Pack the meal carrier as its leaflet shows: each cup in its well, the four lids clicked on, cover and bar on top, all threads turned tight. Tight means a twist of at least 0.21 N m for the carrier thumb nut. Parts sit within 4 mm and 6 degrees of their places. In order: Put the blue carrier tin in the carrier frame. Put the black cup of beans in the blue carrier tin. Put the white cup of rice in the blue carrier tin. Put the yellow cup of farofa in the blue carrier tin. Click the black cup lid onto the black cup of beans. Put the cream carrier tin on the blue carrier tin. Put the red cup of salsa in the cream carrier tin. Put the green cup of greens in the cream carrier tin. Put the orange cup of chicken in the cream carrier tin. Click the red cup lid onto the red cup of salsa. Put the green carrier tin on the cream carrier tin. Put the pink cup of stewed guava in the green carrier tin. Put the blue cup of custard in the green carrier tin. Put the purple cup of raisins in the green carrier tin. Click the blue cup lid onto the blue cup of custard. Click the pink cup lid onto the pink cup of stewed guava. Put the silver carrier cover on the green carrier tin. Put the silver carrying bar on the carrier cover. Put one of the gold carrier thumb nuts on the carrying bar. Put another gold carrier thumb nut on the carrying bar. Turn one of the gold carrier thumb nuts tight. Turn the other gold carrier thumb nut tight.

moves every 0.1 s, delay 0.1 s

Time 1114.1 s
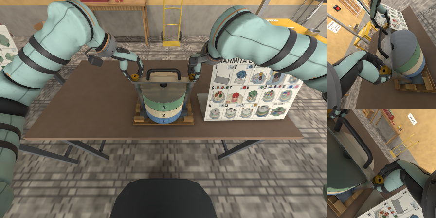C555 R526573337500600500488500599023t512522604i518557606m504557605e600544291 L470573337500600499411500455023t513478604i518442606m503443605e395561290 E500543

R500499498500538500500t503505499i500495499 L499499499500549500500t499494498i500506498m500501499e527502516
R500498498500541499500t502504499i500497499m500501500 L500499499500550500500t499496499i500506499
R499498498500541499500t501502499 L500499498500548500500i500508498
R499498499501528499500i499497499 L500498498500532500500t501491498i500510498m501503499
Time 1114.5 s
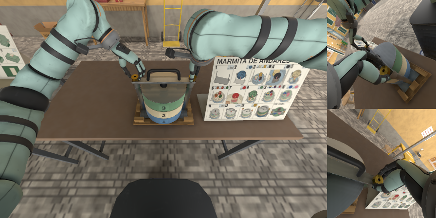C555 R526573337500600500545500589024t513521605i518558606m504557605e589531295 L470573338500600499404500528023t512478604i518441605m503442604e405562296 E500543

R500497499501512499500t501503499i499496499 L500498499500512500500t502488497i500511497m501504499
R500498498500503500500t502508499i499494499m500498500 Lt502489497
Rt502513497i500491498m500497499
Rt502512497i500492498m500497499 Lt501490498i499509498m500503499
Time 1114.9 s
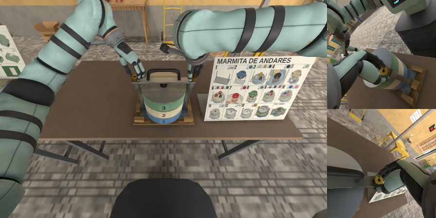C555 R526573337501600501561499579023t513521604i517557605m504557605e583523295 L470573338500600499411501546022t512477604i518442605m504443604e410558299 E500543

R499498498500496500500t501504499i500497499m500499500 L499498498501497500500t500496499i500504499m500501499
R499498499500492500500t500499500i500501500m500502500e505512502 L499498498501492500500t500501500i500499500m500499500
R499499499499480500500t500497500i500501500 L500499498500477501500i500499500m500499500
R499499499499466500500t500497500i500502500m500503500 L499499498499460501500t501501500i500498500m500498500e479513488
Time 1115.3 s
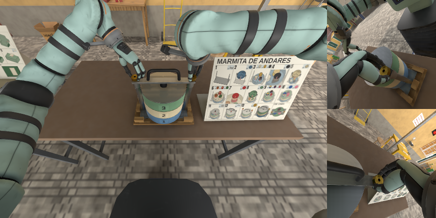C555 R526573338501600500552500585025t513521604i518559605m503558605e584526295 L470573338500600500407500537025t511479604i518441605m504442604e409559298 E500543

R500499498500460500500t500497500i500502500m500503500 L499498499500452500500t501502500i500498500m500498500
R501499498500460501500t500497500i500502500m500503500 L500498499501450500500t500503500i500497500m500498500
R501499499500462501500 L500499499500451500500m500498500
R500499499500463501500i500502500 L500498499500453499500t500502500m500499500e485492491
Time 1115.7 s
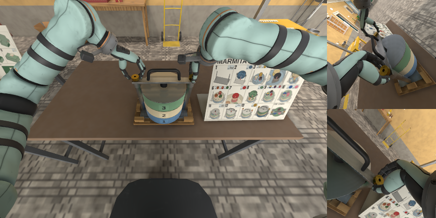C555 R526573337501600500496500600031t513518604i518561606m503561605e596540293 L470573338499600499406498467030t511481604i518438605m504439605e398562292 E500543

R500499499500463500500 L501498499501456499500t501502500
R501499500500463500500e509527494 L501498499501459500500
R501499500499462501500 L500498499500461500500
R500499499499461501500 L500498498500462500500m500500501
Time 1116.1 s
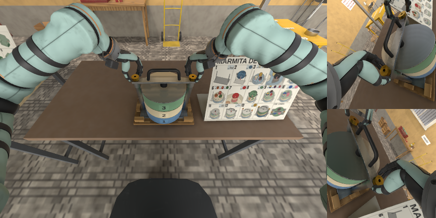C555 R526573338501600500443501582033t513517604i518563606m503562605e603551289 L470573338500600499446499416033t512483604i518437605m504438605e394555290 E500543

R500499499500459501500m500501500 L500498498500463500500m500499501e513479509
R500499499500457500500 L500498499500463500500
R500499499500454500500e481512512 L501499499500462500500
R500498499500452500500 L500498499500461501500
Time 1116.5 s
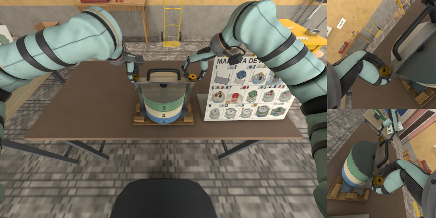C555 R526573338501600500405501532034t513517604i518563606m503563605e601558290 L470573338500600499500499400033t512483604i518437605m504437606e398545293 E500543

R499499499500452500500 L500498499500460501500
R499498498500453500500 L500497499500459500500
R499498498500468500500 L500497498501471500500
R500498499501487500500
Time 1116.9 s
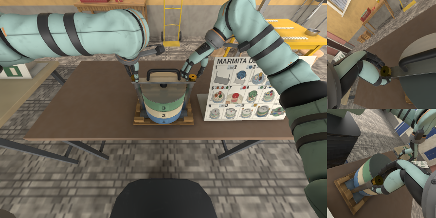C555 R526573337500600500407500464034t513517604i518563606m503563605e590558297 L470573338500600499555499417033t512483604i518437605m504437606e410529296 E500543

L500498498500498500500
hold
Rt500501500i500498500m500499500 Lt500499501i500502500m500502500
R500499499500501499500t500504500i500494500m500495500 L500499499500501500500t500496501i500505500m500506500
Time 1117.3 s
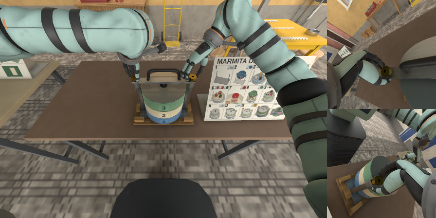C555 R526573338500600500409500458034t513517604i518563606m503563605e588557298 L470573338500600500560500420033t512483604i518437605m504437606e413525296 E500543

R500499499500502499500 L501499499500502500500
R500498499500506499500t500504500m500495500 L501498499500506500500t501497500i500502500m500501500
R500498499500510499500t500505499i500496499m500499500 L500499499500510500500t501491498i499504499m500501499
R499499499500523500500t501515496i500489497m500497499 L499499498500521500500e482528500
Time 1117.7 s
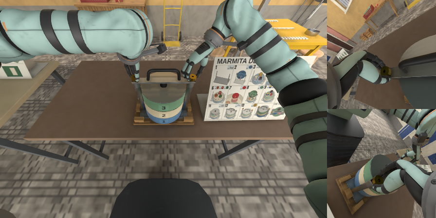C555 R526573338501600500407501464026t513520604i518558606m503558605e589557297 L470573338500600499554500416027t512481605i518441605m504442606e412527296 E500543

R499499499500539500500t502523492i499483494m500494497e522510487 L499499498500534500500t500494498i500503499
R500499498501547500500t503520494i499486496m500495498 L499499499500539499500t500494498i500504499
R499498498501548500500i499486496 L498498499500539499500t499492498i500505499m500501499
R499498499501546500500t504517495i499487496e517493489 L498498499501538499500t500489497i500507498m500503499
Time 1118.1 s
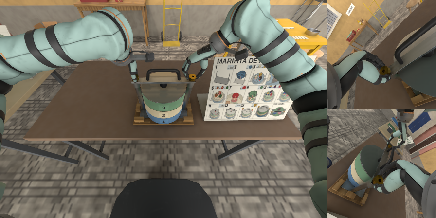C555 R526573338502600500403502523021t511522604i518557605m503556604e597559292 L470573337500600499508499400024t514479604i518442605m504442605e402540295 E500543

R500498499501544500500t504515496i499489497m500498500 L499499500501538499500t500485496i500510498m500504499
R500498499500541500500t504512497i499491498m500499500 L499498500500538500500t500483495i499512497m500505499
R499499499500538500500t504509498i499493498m500499500 L499498499500538500500i499511497
R500499499501537500500t504507499i500494499m501500500e493484505 L499499500500538499500t500483495i499513496m500506498
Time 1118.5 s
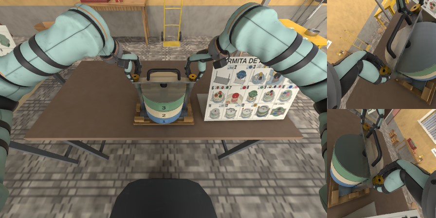C555 R526573338501600500436501577022t512522604i518557605m503556604e604553289 L470573337499600499452499412022t514478604i518442605m503443605e395553291 E500543

R500498499501537500500t503506499i500495499 L499498500500540499500t499485496i500512497m500505499
R499498498500536500500t503505499m500501500 L500498499500543500500t499486497i500511498e510518505
R499499498500536500500 L500498499500546500500t498488497i500509498m500503499
R499499499500537499500 L500499499500547499500t498490497i500507498
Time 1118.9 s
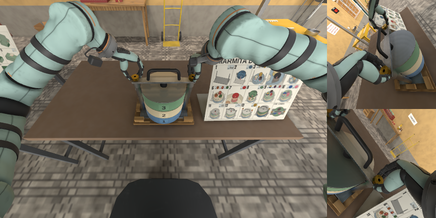C555 R526573338501600500487500599023t513521604i518557606m503557605e600544291 L470573338499600500409499458022t513478604i518442605m503444605e395561290 E500543

R499498499500538499500t503507499i499494498m500499500 L500499499500548499500t498493498i500505498m501502499
R500498498500540499500t503509498i499493498m500498500 L499498499500549500500t499495499i500504499m501501500
R500498498501541499500t503510498i499492498 L500498499500548500500i500505499
R499498499501529499500i499491498 L500498499500532500500t500493499i499507499m500504499
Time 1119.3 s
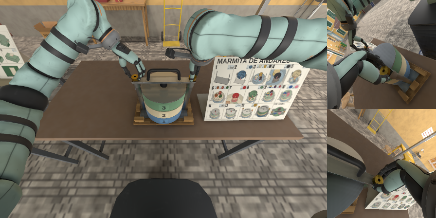C555 R526573338501600500544500590023t513521604i518557605m503557605e589530295 L470573337500600499405501530024t512478604i518441605m504442605e405561296 E500543

R499498499500512500500 L500498498501512500500t500492498
R500498498 L500498498501502501500t500494499i499506499m500503499
Rt503508498i500493498 Lt500496499i500503499m500502499
Rt502507499i500494499 Lt500497499
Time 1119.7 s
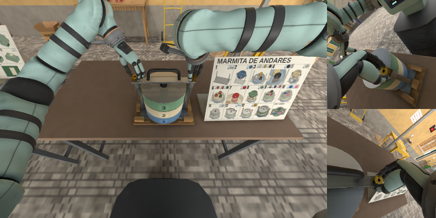C555 R526573338501600500560499580023t513521604i517557605m503556605e583523295 L470573337500600500413500549023t512479604i517442605m503443605e410558299 E500543

Rt502506499 Lm500501499
Lt500496499i500504499m500502499
R499498498t502505499i500495499m501500500 Lt500494499i500505499
Rt502504499 Lt501491498i500507498m501503499
Rt501503500i500496499m500501500 Lm501504499
Rt501502500
hold
R499499498500498500500i500497500 L500498499500499500500t500495499i500504499m500502499
R499499498500495500500t500501500i500499500 L500498499500495500500t500499500i500501500m500501500
R499499499500487500500t500499500i500501500e511518502 L499498498500486500500t500501500i500499500m500499500e495509497
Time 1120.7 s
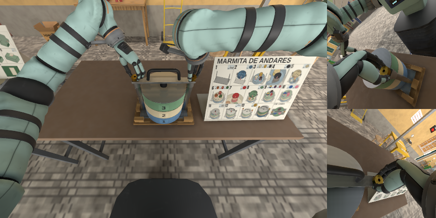C555 R526573337501600500559499581024t514521605i518558606m503558605e583524295 L470573337500600500412500548023t512479604i518442605m504443605e410557299 E500543

R499499499500472500500t500498500m500501500 L499499498500468500500t500501500i500498500m500498500
R500499499499462500500t500497500i500501500m501502500 L500499499500454500500t500502500i500498500m500498500
R500499499499460500500t500496500i500502500m501503500 L500498499500450500500t500503500i500497500m500498500
R500499499500461501500t500496500i500504500m501504500 L499498499500450500500m500498500e478501486
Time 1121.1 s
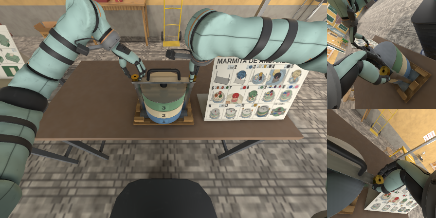C555 R526573337501600499525500597028t513520605i518560606m503559605e591534294 L470573337499600499400499506027t512480604i519440605m504440605e403562295 E500543

R501499499500462501500i500504499m500503500 L500499499501452500500t501503500m500498500
R502499499500463501500i500502499e515531492 L501498499501454499500
R501499499500463501500i500500499 L501498499500457499500i499500500m500499500
R501499499500463501500 L500499499500459500500
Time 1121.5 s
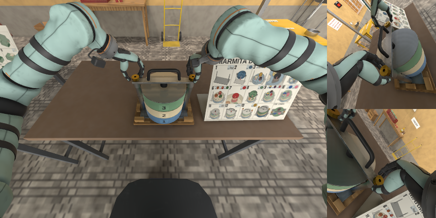C555 R526573338501600500468501595035t513516605i518564605m504563605e601548291 L470573338499600500422499437032t512483604i518438605m504438605e394559290 E500543

R500499500499463500500t499500500 L500499498500461500500e506481505
R500499499499461500500 L500498498500462500500
R500499499500458501500 L500498499500462500500
R500499499500455501500e484515510 L501498499500462500500
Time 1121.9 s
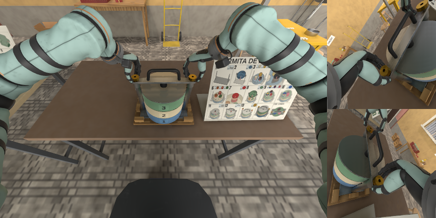C555 R526573338501600499421502561035t513516605i518563605m504563605e603556289 L470573338500600499472499404033t512484604i518438605m504438605e396549291 E500543

R500498499500452500500 L501498499501461500500
R500499499500452500500 L500498499501459500500
R499498499500452500500 L500498499500457500500
R499498499500459500500 L500497498500463500500
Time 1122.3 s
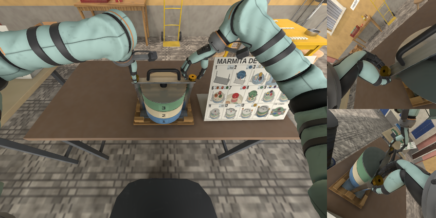C555 R526573338501600500400501495035t512516605i518563605m504563605e595559294 L470573338500600500532500405033t512484604i518438605m504438605e405535295 E500543

R500498499500478500500 L500497498500479500500
R499498498500494499500
hold
hold
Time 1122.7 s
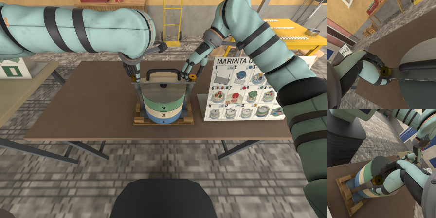C555 R526573337500600500409500458035t512516605i518563605m504563605e587557298 L470573338500600500563500422033t512484604i518438605m504438605e413525296 E500543

R501499499501501500500t500505500i500496500m500496500 L499499499500501500500t500496500i500504500m500504500
R501499499501503500500m500495500 L500499499500503500500t500495500m500505500
R501499499500506500500t500505500i500496500m500495500 L500498498500506500500t500495500i500504500m500505500
R500499499500512500500t500501500m500499500 L500498498500512500500i500501500m499500500e490516501
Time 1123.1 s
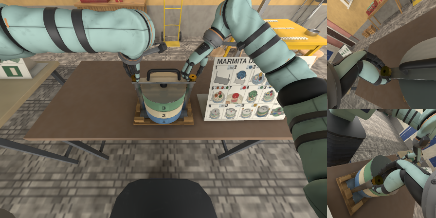C555 R526573338501600500408501460029t512519605i518560605m504560605e588557298 L470573338500600500561500421028t512481604i518441605m504441605e413525296 E500543

R499499499501527500500t501507498i500497499m500499499e514510492 L500499499500525500500t501489498i500506499m500502499
R499498498500541500500t502514496i499493498m500497498 L499499499500536500500t502480494i500512497m500504498
R500498498500547500500t502520494i499490497m500495498 L498498499500539500500t501479493i500513496m500505498
R499498498501548500500t503520493i499489497m500495498 L498498499500539499500i499514496m500507498
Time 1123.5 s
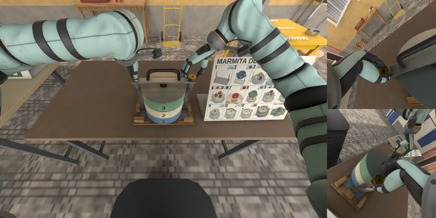C555 R526573338501600500400501498023t511522604i518558604m504558604e595560294 L470573337500600499530499404023t514478604i518442605m504443605e405535295 E500543

R499498498501546500500t504520494i500487497m500494499e516494489 L498498499501538499500t500483495i499512497m500506499
R499498499501543501500t504519494 L498498499501538499500t499485496i499510497m500505499e484534491
R498498499500541500500t504518495 L498499499500538499500t499488497i500509498m501504499
R499498499500539500500t504516496i499491498m500496499 L498499499500538500500t498491498i500507498m501503499
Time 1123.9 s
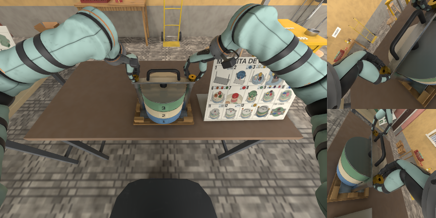C555 R526574338501600501422500563021t511523604i518557605m504556604e603556289 L470573337500600500472500404022t514477604i518443605m503444605e396550292 E500543

R499498499501537500500t503512497i499493498m500498499 L498498500500539500500t498494499i500505499m501502500
R499498499501536500500t503509498i499496499m500499500 L499498499500540499500t497496499i500504499m500501500e504521501
R499498499500536500500t502506498i499497499m500499500 L499499499500543499500t497497499i500504499
R499498499500537500500t502505499i499498500m500501500 L499499500500546500500t498498499i500503499
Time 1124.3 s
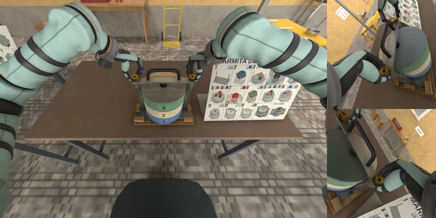C555 R526573338501600501469499595022t512523604i518558605m503556605e602547290 L470573338499600500423499436023t514478605i518442605m504443606e394559290 E500543

R499498499500538500500t502504499 L499499500499548500500
R499498499500538500500t502506499i500496499m500499500 L499498499499549500500t498496499i499505499m500503499e527502516
R499498499500540499500t502508499i500495499 L500498499500549499500t499493498i499508498m500504498
R499498499500540499500t502508498 L500499499500546499500t499490498i499510498m500505498
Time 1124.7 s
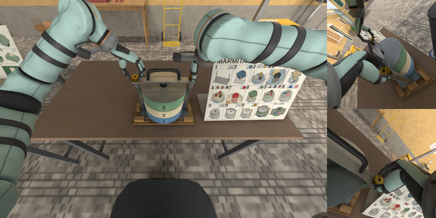C555 R526573338500600501525500597023t512522604i518558605m503557605e593535294 L470573338499600499400500503024t513478604i518441605m503442606e402562295 E500543

R500497499500525499500t502510498i499494499m500497499 L500498499500528500500t500489497
R500497499500509500500t503509498i499495499m500498499 L500498499500510501500m501505498
R500498499500502500500t503508498 Lt500492498i500508498m501504499
Rt503507499i500497499m500499500 Lt500491498m501505499
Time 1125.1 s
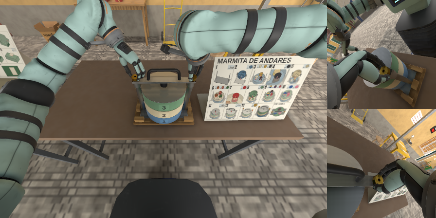C555 R526573337500600501559499581023t511522604i518557605m503556605e584524295 L470573337500600499411501546022t513477604i518442605m503443605e410559299 E500543

R500498499500499500500t502505499i500498499 L500498499500499500500t500493499i500506499m500504499
R500498499500496500500t500502500i500499500m500499500 L500498499500495500500t500497500i500502500m500501500
R500498499500490500500t499500500i500501500m500501500e509514501 L500499499501489500500t500500499i499499500m500499500
R500499499499477500500t500499500i500501500 L500499499500474500500t500501500i499499500m500499500
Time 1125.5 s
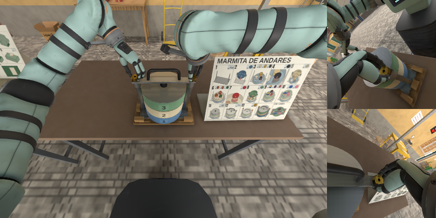C555 R526573337500600501557499582023t512521605i518558605m503556605e584525295 L470573338500600499410500543023t512478604i518442605m504442605e410559299 E500543

R500499499499464500500t500498500i500502500m500502500 L500499499500459500500t500502500i499498500m500498500
R500499499500460500500t500497500i500502500m500503500 L500499499500452500500t500502500i500498500m500498500e475509484
R500499499500461500500t500496500i500503500m500504500 L500498499500450500500t500503500i500497500m500497500
R500499498500463500500i500502500e522535491 L500498499500452500500
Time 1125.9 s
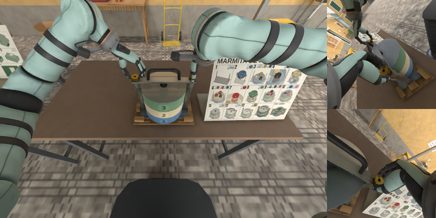C555 R526573338501600500514500599028t512519605i518560605m503559605e594537293 L470573338499600499400499490028t512480604i518439606m504440606e400562293 E500543

R500500498500463501500 L500499498501454500500t501503500i500499500
R501500499499463501500 L500499498501457500500e493488496
R501499500499463501500m500501500 L500498499500460499500
R500499499500462501500 L501498499500461499500
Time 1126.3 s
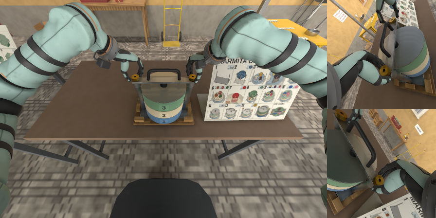C555 R526573338501600500458500591033t512516605i518562605m503562605e602550290 L470573338499600500431499428033t513483604i518437606m504438606e394557290 E500543

R500499499500461500500t501500500 L501498499500462500500
R500498499500458500500e492518505 L500498499500463500500
R500499499500456500500 L500498499500463500500
R500499499500454500500 L500498498500462500500
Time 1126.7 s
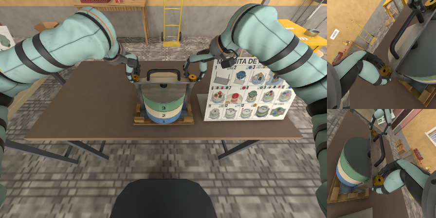C555 R526573338501600500414501551034t512516605i518562605m503563605e602558290 L470574338500600499482499402033t513484604i518437606m504438606e397547292 E500543

R500498499500452500500 L500498498500461500500
R499498499500451500500 L501498498500460500500
R499498499500454500500 L500497499501461501500
R499498499501472500500 L499497499501474501500
